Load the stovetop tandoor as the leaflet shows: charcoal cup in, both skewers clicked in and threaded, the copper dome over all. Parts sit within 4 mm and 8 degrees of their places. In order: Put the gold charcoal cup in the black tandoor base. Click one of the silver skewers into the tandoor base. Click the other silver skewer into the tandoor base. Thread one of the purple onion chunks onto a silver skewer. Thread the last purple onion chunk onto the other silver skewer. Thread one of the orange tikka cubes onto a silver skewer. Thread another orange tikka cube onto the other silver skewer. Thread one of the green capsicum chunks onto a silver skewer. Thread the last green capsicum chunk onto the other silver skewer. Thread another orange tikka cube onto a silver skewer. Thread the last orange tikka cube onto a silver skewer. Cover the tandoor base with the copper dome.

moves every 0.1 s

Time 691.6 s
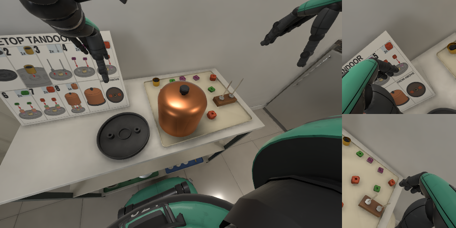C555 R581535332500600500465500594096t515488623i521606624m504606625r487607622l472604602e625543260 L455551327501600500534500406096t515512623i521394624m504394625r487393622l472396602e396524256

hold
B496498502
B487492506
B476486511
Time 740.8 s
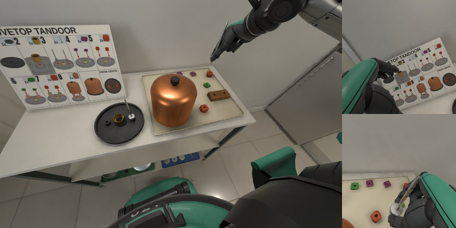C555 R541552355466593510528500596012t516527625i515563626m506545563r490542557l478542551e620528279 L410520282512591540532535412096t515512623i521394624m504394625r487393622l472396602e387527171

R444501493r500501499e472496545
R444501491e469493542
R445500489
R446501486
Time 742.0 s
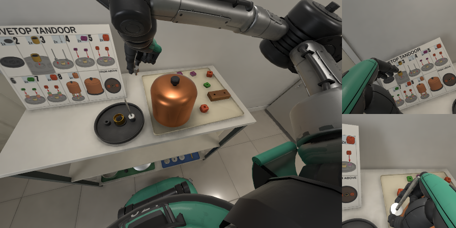C555 R473553330465593510528500596012t516527625i515563626m506545563r490543556l478542551e565521318 L410519282512591540532535412096t515512623i521394624m504394625r487393622l472396602e387527171

R456507466e449485501
R457512467e451485497
R461523470e453490494
R466532475e459501494
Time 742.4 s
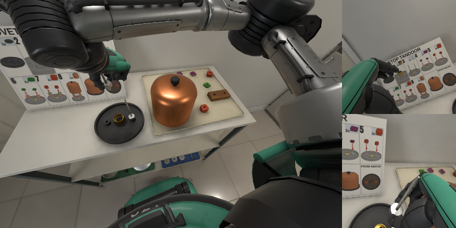C555 R455559316466593510528500596012t516527625i515563626m506545563r490543556l478542551e544515317 L410520282512591540532535412096t515512623i521394624m504394625r487393622l472396602e387527171

R474542481e465514495
R482548486e475521497
R491549492e485525499
R497544497e492528500
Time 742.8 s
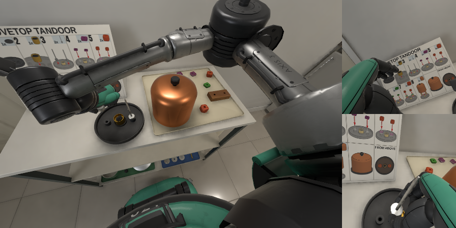C555 R446579310466593510528500596012t516527625i515563626m506545563r490543556l478542551e532523315 L410520282512591540532535412096t515512623i521394624m504394625r487393622l472396602e387527171

R499532500
R500520500
R501509499
hold
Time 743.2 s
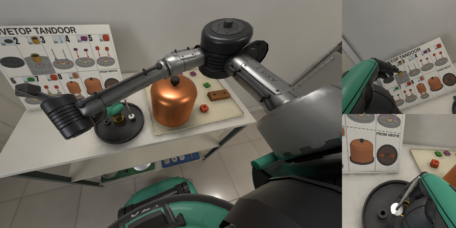C555 R446589309466593510527500596012t516527625i515563626m506545563r490543556l478542551e531529315 L410519282512591540532535412096t515512623i521394624m504394625r487393622l472396602e387527171

R500499500
hold
R499500500
R495503502499501499500
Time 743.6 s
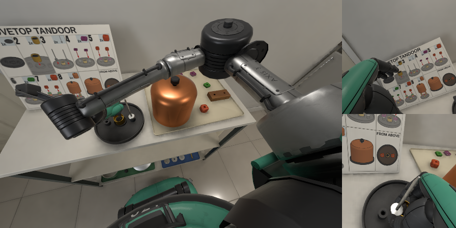C555 R446589309465593510527500596012t516527625i515563626m506545563r490543556l478542551e531529315 L410520282512591540532535412096t515512623i521394624m504394625r487393622l472396602e387527171

R490507505
R488511506499500499500
R489513506499500499500
R493513504
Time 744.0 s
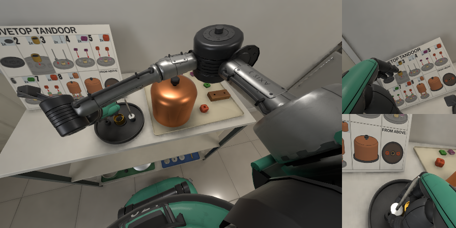C555 R441594311467594509528501596012t516527625i515563626m506545563r490543556l478542551e527532314 L410520282512591540532535412096t515512623i521394624m504394625r487393622l472396602e387527171

R498512501
R500512500
R500512500
R500510500e498502499
